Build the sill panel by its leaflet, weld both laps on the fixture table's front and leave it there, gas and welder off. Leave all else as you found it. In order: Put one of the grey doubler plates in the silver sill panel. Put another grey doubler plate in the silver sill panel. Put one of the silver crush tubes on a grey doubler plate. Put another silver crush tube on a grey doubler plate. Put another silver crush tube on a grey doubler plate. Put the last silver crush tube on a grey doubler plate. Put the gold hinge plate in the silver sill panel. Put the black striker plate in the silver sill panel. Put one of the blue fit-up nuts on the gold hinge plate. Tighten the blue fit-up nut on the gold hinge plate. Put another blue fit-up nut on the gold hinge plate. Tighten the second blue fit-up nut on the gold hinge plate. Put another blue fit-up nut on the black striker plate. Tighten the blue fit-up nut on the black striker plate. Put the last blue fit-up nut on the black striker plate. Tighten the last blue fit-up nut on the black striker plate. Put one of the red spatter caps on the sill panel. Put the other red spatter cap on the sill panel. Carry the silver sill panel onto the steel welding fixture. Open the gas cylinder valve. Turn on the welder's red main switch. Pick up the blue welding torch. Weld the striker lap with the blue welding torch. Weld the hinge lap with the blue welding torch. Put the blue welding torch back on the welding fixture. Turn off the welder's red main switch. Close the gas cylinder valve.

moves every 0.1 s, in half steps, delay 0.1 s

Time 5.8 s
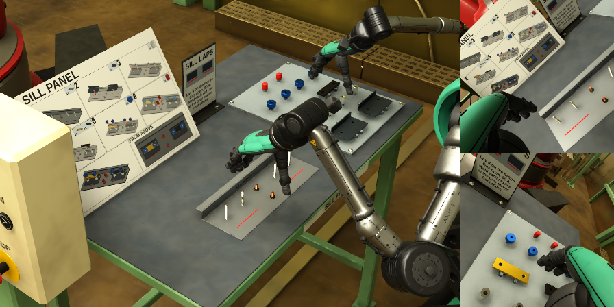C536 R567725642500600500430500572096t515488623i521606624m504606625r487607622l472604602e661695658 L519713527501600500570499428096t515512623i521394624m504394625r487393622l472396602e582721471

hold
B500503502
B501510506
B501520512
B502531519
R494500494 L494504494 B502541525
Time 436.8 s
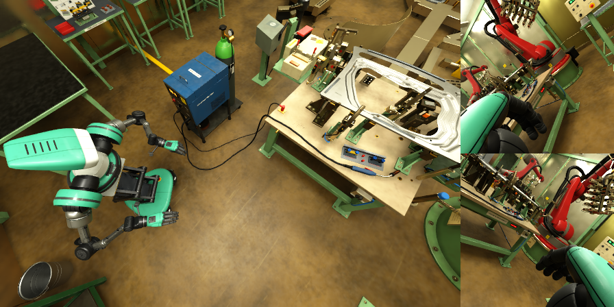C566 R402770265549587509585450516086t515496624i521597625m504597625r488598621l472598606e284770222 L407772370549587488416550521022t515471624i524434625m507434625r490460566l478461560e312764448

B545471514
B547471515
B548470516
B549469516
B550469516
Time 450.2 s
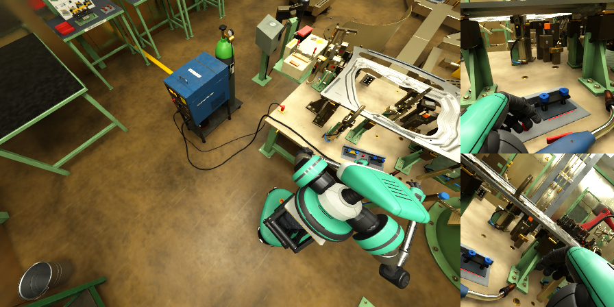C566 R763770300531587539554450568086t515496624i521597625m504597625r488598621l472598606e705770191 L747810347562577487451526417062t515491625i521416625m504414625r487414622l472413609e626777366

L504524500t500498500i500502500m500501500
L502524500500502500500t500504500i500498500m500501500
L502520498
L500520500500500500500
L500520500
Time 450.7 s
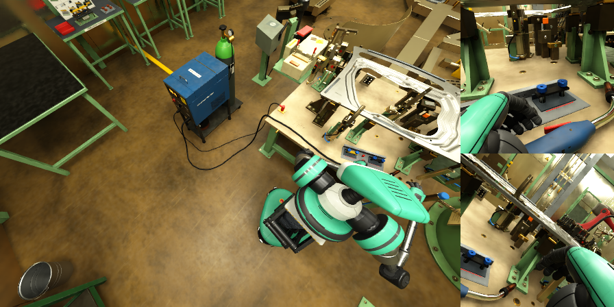C566 R763770300531587539554450568086t515496624i521597625m504597625r488598621l472598606e705770191 L748816347562577486450526417057t515489624i521418625m504416625r487416622l472414609e626778364

L500520500
L502518500
L500512500
Lt498500500
Lt497501500
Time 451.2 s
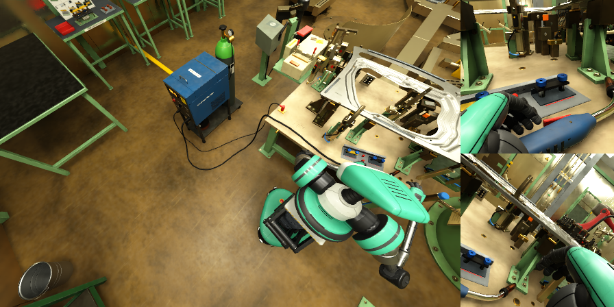C566 R763770300531587539554450568086t515496624i521597625m504597625r488598621l472598606e705770191 L748820347563577486450525417057t517489624i521417625m504416625r487416622l472414609e626779362

Lt497497500i500503500m500503500r500503500l500504500
Lt497495500i500505500m500505500r500505500l500506500
Li500505500m500505500r500505500l500506500
Lt497496500i500505500m500505500r500505500l500506500
Lt497496500i500505500m500505500r500505500l500506500
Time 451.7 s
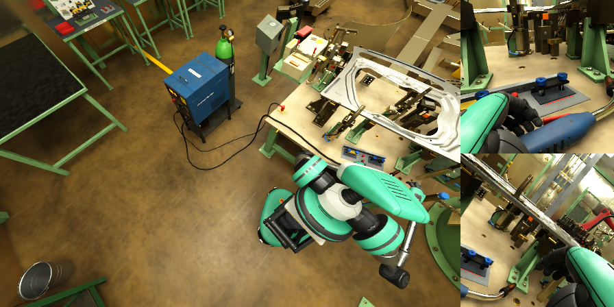C566 R763770300531587539554450568086t515496624i521597625m504597625r488598621l472598606e705770191 L748821346562577486450525417048t518484624i521422625m504421626r487421622l472421609e626779362

Li500505500m500505500r500505500l500506500
Lt497496500i500501500m500505500r500505500l500506500
Lt497496500m500505500r500506500l500505500
Lt497496500i500499500m500505500r500506500l500505500
Lt498496500m500506500r500506500l500505500
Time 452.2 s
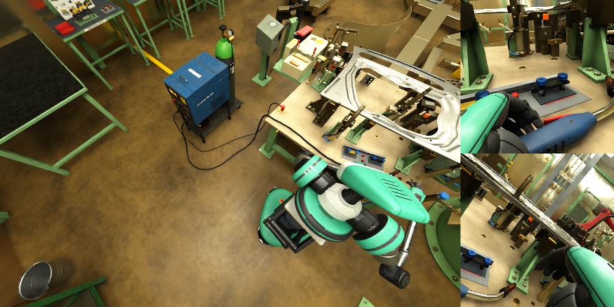C566 R763770300531587539554450568086t515496624i521597625m504597625r488598621l472598606e705770191 L748821347563577486451526417037t516479624i521425626m504429626r487428622l472430609e626779362

Lt499496500m500501500r500506499l500505500
Lt500495500r500507499l500505500
Lt500494499i500504500m500504499r500504499l500498500
Lt501482495i500511498m500509497r500502500
Lt503470489i499517496m500512496
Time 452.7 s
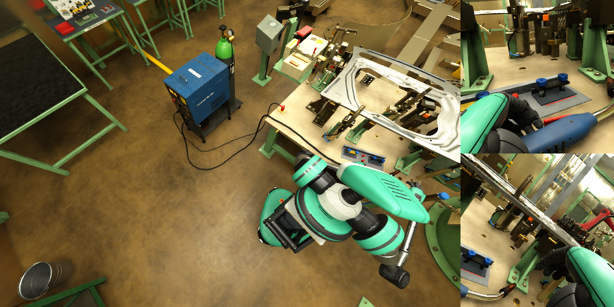C566 R763770300531587539554450568086t515496624i521597625m504597625r488598621l472598606e705770191 L748820347563577487451526417032t515475625i521426626m504431626r488432622l472434609e626779362

Lt503467487i499517495m500513495r500502500
Lt503467487i500518495m501515495r500503500l501501500
Lr500505500
Ll500502500
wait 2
L496488496
L491472495e496492515
L492454497r499502499e494488521
L492446497t502467486r500504498e494486521
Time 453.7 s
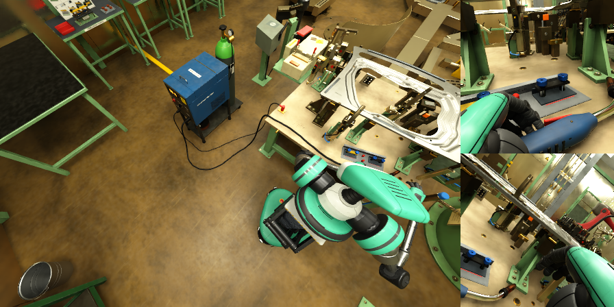C566 R763771300531587539554451568086t515496624i521597625m504597625r488598621l472598606e705770191 L747819346562577487451525417028t516473624i522428625m504432626r488435622l472434609e626779363

L490444497
L486444498
L484448500500500500500
L484452500496498500500
L484458504487494506500
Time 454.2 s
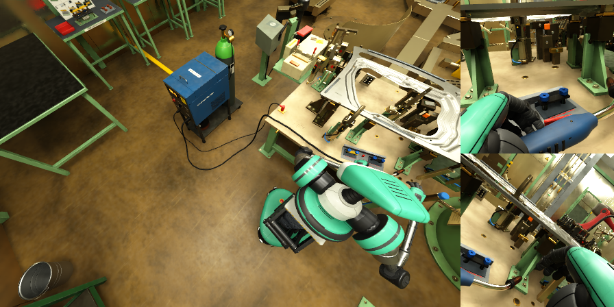C566 R763770300531587539554450568086t515496624i521597625m504597625r488598621l472598606e705770191 L745807346562577486451525417028t516473624i522428625m504431627r487435622l472434609e624776367

L484460504477492511500e504486514
L483460508470488515500e506484513
L481460508468488516500e505486511
L479462508468488516500e503488510
L477464509468488516500m501516493e505488509
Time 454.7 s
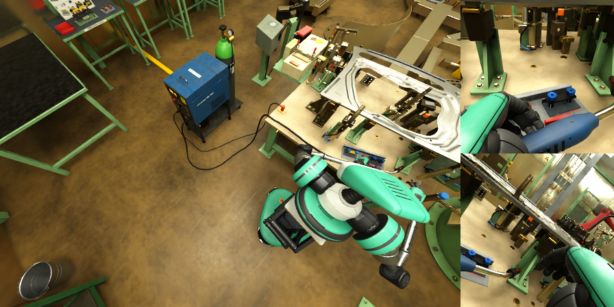C566 R763770300531587539554450568086t515496624i521597625m504597625r488598621l472598606e705770191 L741798347557578475456503410028t516473624i522428625m504431627r487435622l472434609e624774370

L477462509468488516500e505488508
L477462509468488516500e507490505
L477462509468486516500m500516493l501502500e507490505
L475464509468486518500
L475464509468488518500
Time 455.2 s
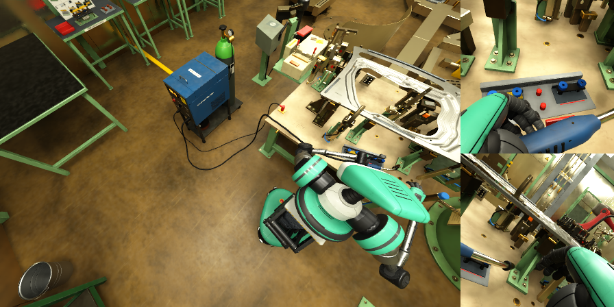C566 R763771300531587539554450568086t515496624i521597625m504597625r488598621l472598606e705770191 L735789348550576458468471410028t514473624i522429625m504431627r487434622l472434609e625772372

L477464509468488516500
L477466509468486516500
L477466509466486518500t506467487i498515496
L477466509466486518500
L477464509468488516500
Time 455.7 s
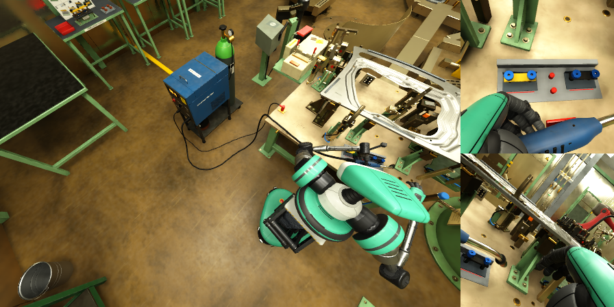C566 R763771300531587539554450568086t515496624i521597625m504597625r488598621l472598606e705770191 L729781350545568442483443419028t512473624i522430625m504431627r487433622l472433610e626770372

L479468506472488515500t509467487i499514497l500504499
L483474506475490513500
L488484503485492510500
hold
Lt511467487
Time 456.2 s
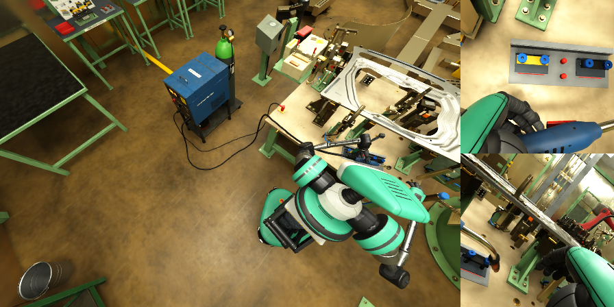C566 R763771300531587539554450568086t515496624i521597625m504597625r488598621l472598606e705770191 L724775351544558432496425434028t511473624i521430625m504431627r487432622l472433609e628770372

L500496500498498502500
hold
hold
Rl500499501 L498496498500498504500
Rt500499500i499501500m500494499r500499500
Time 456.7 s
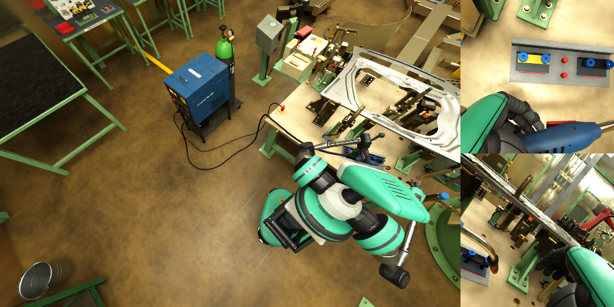C566 R763771300531587539554450568086t515496624i521597625m504597625r488598621l472598606e705770191 L724775351544558431496425434028t512473624i521430625m504431627r487432622l472433609e628770372

Rt500497500i497504500m500473492r499482498l501491503 Lt512467486m501517492l499503500
Rt500494499i496507499m501453471r501453482l503468501
Rt501493499i496506499m502457456r502447458l507445481
Rm502477464r502466453l505454456 L498496500498496504500
Rl503479455
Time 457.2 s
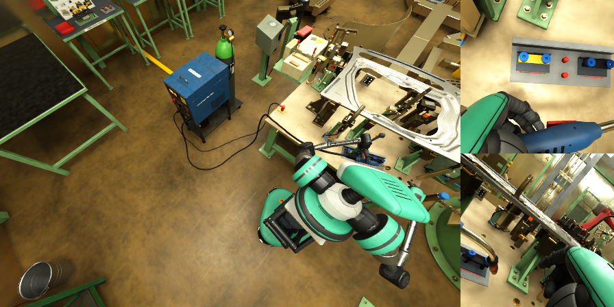C566 R763771300531587539554450568072t515489623i516605624m506546588r489543590l477548597e705770191 L724775351544558432497425434028t513472624i521429625m505430627r487432622l471433609e628769372

Rm500498493l500498477
Rm500500495l500502492 L500496500500498502500t512467487i498515496m500518492l501502500
Rr500500498
R498504500502500504500r500500498
R494514505506502517500r500500498l500500499
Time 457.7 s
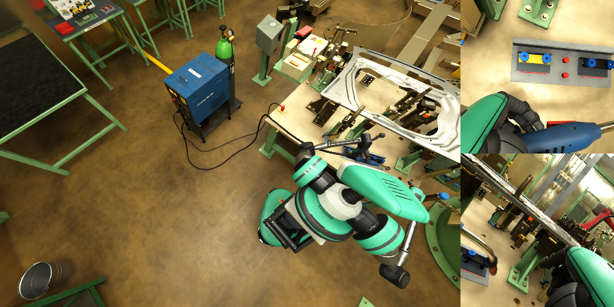C566 R763771300531587539554450568071t515488623i516604624m506543574r490540569l479539560e704770191 L724775351544559432498425434027t514472624i521429625m505430627r487432622l471433610e628769372

R489530513510504535500r500500498e507504509
R484544522514506555500r500500498e511504513
R479556527518508572500e514506517
R470560534522512588500r500501499e513510523
R464560538523514602500e515510525 Lt511468487l502502499
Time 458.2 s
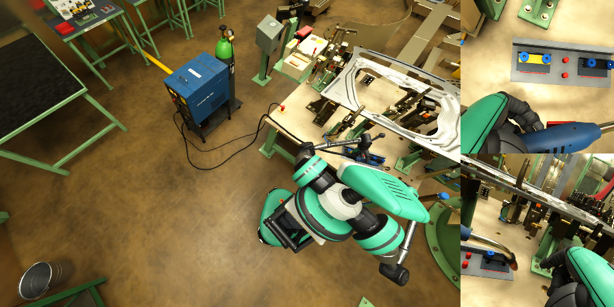C566 R759779304501589546572467561071t516488623i516604624m506544574r490539567l478539560e706771193 L724775351544558432498425434027t514472624i521429625m505430627r487432622l471433610e628769372

R458552541523518612500e517510528
R458546541519520621500e519510530
R460534543516522623500e520508534
R468520542510524624500e522506536
R476510537506522622500e522504534
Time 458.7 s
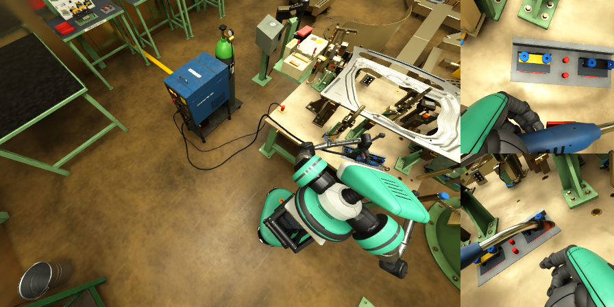C566 R747791315440546565580537548071t516488623i516604624m506544574r490540566l478539560e711774201 L725775351544559432498425434027t515472624i521429625m505430627r487433622l472434609e628769372

R486504534503520616500e522502534
R497498530500518607500e520500532
R505496526498516595500e517500528
R508496519497512581500e515500523
R509494513497508563500e512498519
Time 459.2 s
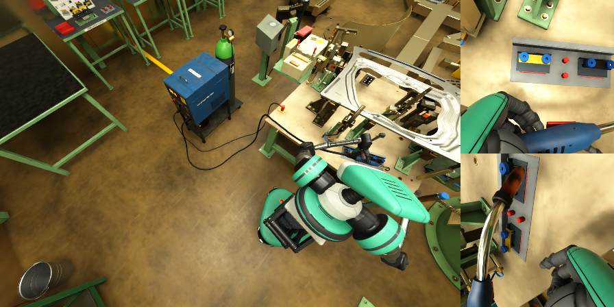C566 R744790324440480577521590539071t516488623i516604624m506544574r490540566l478539560e716774209 L725775351544558432498425434027t515472624i521429625m505430627r487433622l472434609e628769372

R509494509499506544500e508498513
R505496506499504526500
R502498502499502512500
R500498500
hold
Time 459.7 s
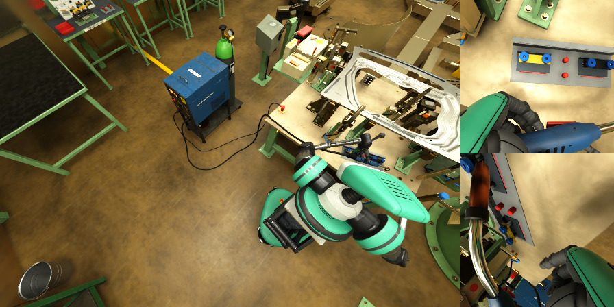C566 R747788327455462581490592537071t516488623i516604624m506544574r490540566l478539560e717774212 L724775351544558432498425434027t515472624i521429625m505430627r487433622l472434609e628769372

hold
R495502509t499505501i499495501 L498500502
R492504521500498500500t499510501i499490501 L499506506500498504500
R488502534500498502500t500512501i500488500 L499510510501496506500
R485498542t500511500i500492499 L501510510
R479494549502498502500t500505500i500498499 L501508510500496504500
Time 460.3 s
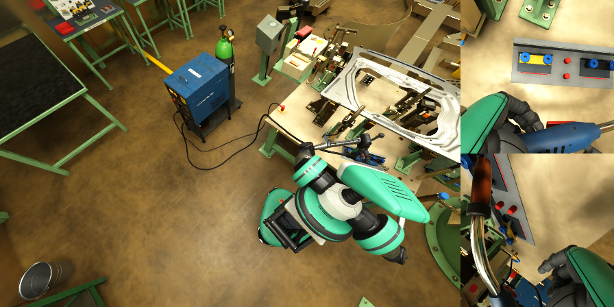C566 R746789331454462580489592537056t515497624i515593626m506544574r490540566l478539560e718775215 L725776352544559432499425434027t516472624i521429625m505430627r487433622l472434609e628770372

R476494553t500503500i500497500 L501508508500496504500m500519491l502502500
R475494551500498502500i500499500 L499508510
R479496547 L499510508500498504500
R484498538500500502500 L499510510501498506500
R489502527500500502500 L501508508
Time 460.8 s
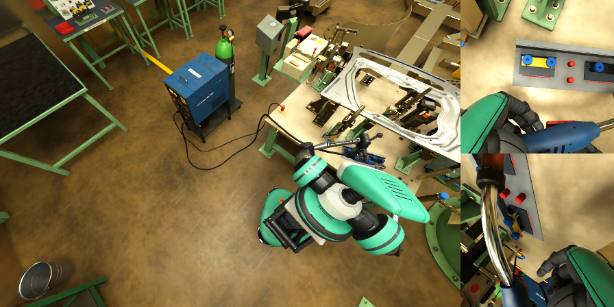C566 R741788343453460579487591538047t515504624i515589625m506544574r490540566l478539560e718778224 L725780355544560433501425434027t516472624i520429625m504431626r487433622l472434609e628770372

R496502515 L501502506500496504500
hold
L498496500500498502500
R498498498 Lt508468487i500515496l501502499
hold
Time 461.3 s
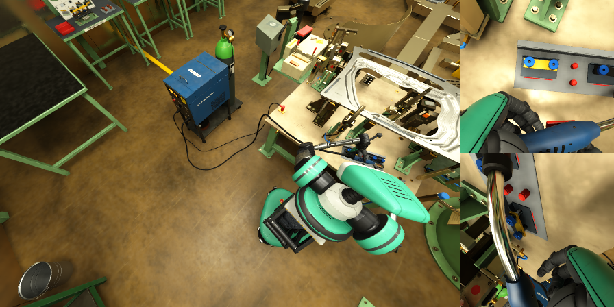C566 R739788347454460579486591538047t515504624i515589625m506544574r490540566l478539560e718778228 L726781356544561434502426433027t516472624i520429625m504431626r487434622l472435609e628770372

hold
hold
L496494500
hold
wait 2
R504506498500498502500 L502500498t507468487l501501500
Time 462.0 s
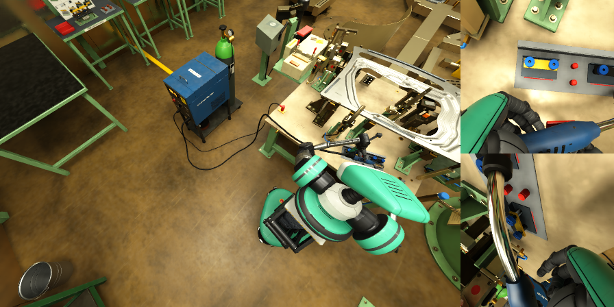C566 R739788347454460579486591538047t515504624i515589625m506544574r490540566l478539560e718778228 L725781356544561434502426433027t516472624i521429625m504431626r487434622l472435609e628770372

R508512495 L504506496
R509516495500498504500 L505510493
R509514495 L505510493
R508512499500498502500 L504508498e498498502
R504512504500498502500 L502506504
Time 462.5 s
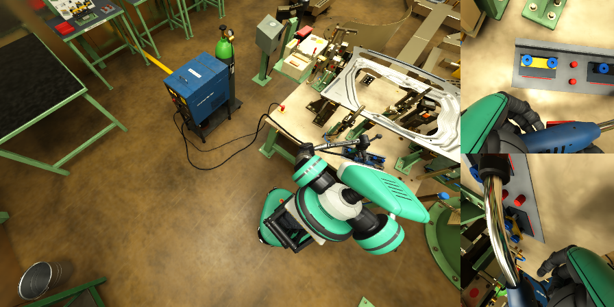C566 R741792346454459578483591538047t515504624i515589625m506544574r490540566l478539560e718779229 L727784355543561434502426433027t516472624i521430625m504431626r487433622l472434609e628770371

R503510506 L501506508
R504510504498500502500 L501504508
R505506506 L501502508
R505504508 L501498510
R503500512 L503496512
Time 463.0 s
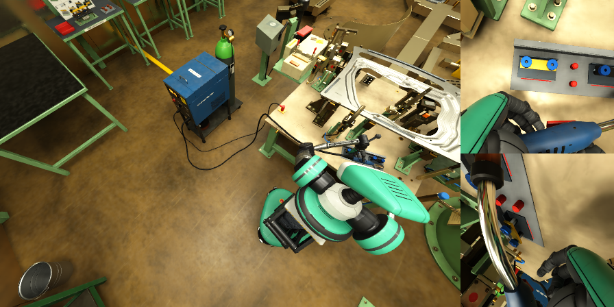C566 R743794348454458578481591537047t515504624i515589625m506544574r490540566l478539560e718779232 L728786356544561434502426433027t516473624i521430625m504431626r487433622l472434609e628770372

R505498511 L504496514
R505498511 L504496514
R505498511 L503496512
L501496508500496502500
L498496502500492502500
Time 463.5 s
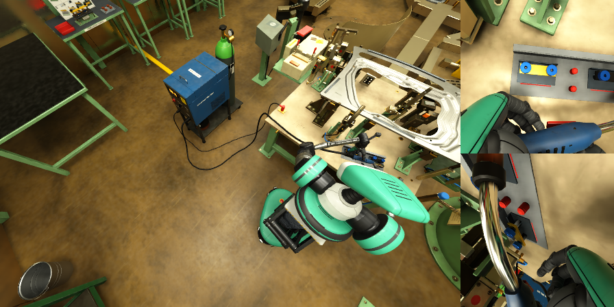C566 R744794351454458578481591537047t515504624i515589625m506544574r490540566l478539560e719779236 L729786359544561434502426433027t515473624i521430625m504431626r487433622l472434609e628769372

L496496500500488502500
L498496498502486502500
L498496498502486502500
L498496498502486502500
L496496500500486502500
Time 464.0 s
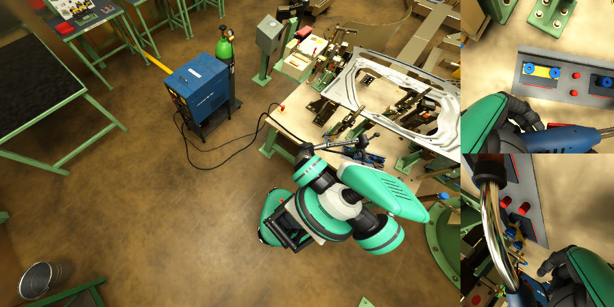C566 R744794351454458578481591537047t515504624i515589625m506544574r490540566l478539560e719778236 L729786359550561438507426433027t514473624i521430625m504431626r487433622l473433609e628770372

L496496500502486502500
L498498498502486502500t509468488i499513497
L498496498502488502500
L498496500500492502500
hold
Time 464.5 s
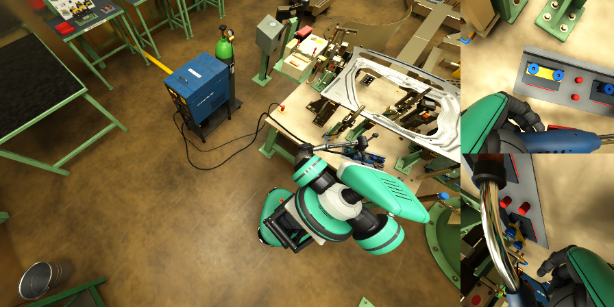C566 R744794351454458578481591537047t515504624i515589625m506544574r490540566l478539560e719778236 L729786359555561443511427433027t514473624i521431625m504431626r487433622l473433609e626772371

Lt511467487i499511497r501506498l499502500
hold
L500496500
Rt500503500i500496500
R496498500t500505500 L498496500
R494496503500500498500 Lt511467487l498503500
